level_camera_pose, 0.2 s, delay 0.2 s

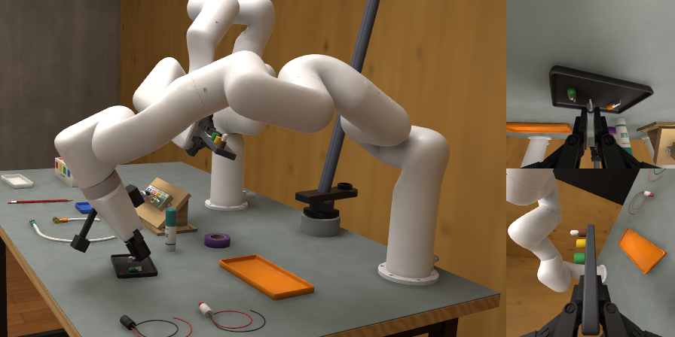R -79 200 1384, 67 25 -70, -36 93 -1, 13. L -214 407 1234, 40 87 29, -59 0 81, 9. Camera 454, 1 18 98, 100 -5 0
R480550596567525430464593499013 L447602559540587529441500581009

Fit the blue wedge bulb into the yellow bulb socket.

R480550596567525430464593499000 L446593559541587529441500581000
